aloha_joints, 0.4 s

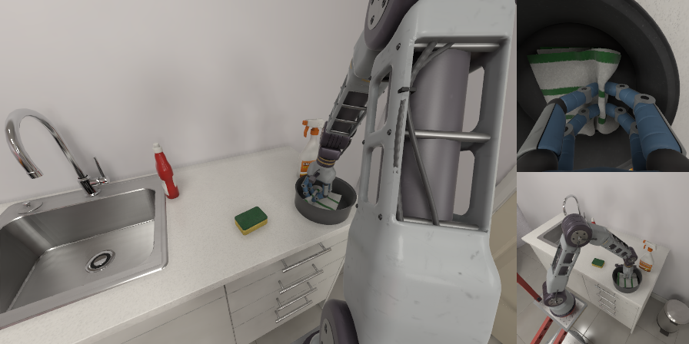R joints 35 25 116 9 36 -68, 705 -263 27, 9 5 -99, 89 45 10, 3, tips 18 -10 146, 18 8 146, -18 8 146, -18 -11 145. Torso joints 407. Camera 294 154 488, 76 -34 -55, -41 -91 0
[0.602, 0.440, 2.021, 0.152, 0.636, -1.193, 0.02, 0.018, -0.010, 0.146, 0.018, 0.008, 0.146, -0.018, 0.008, 0.146, -0.018, -0.011, 0.145, 0.407]

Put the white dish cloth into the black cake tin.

[0.603, 0.439, 2.023, 0.155, 0.634, -1.195, 0.30, 0.018, -0.027, 0.147, 0.018, 0.026, 0.146, -0.018, 0.027, 0.146, -0.018, -0.027, 0.146, 0.407]
